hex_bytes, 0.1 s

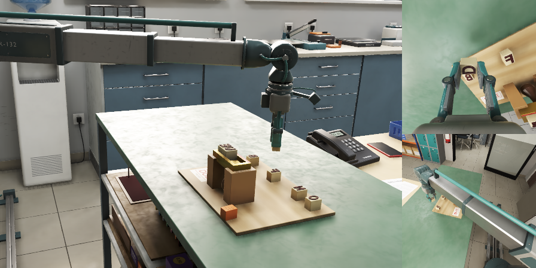R 216 379 1120, 0 100 1, -7 1 -100, 29. Base. Camera 469, 1 31 95, 100 -3 0

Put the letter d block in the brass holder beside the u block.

75289275B8037FF5F7D52800800800
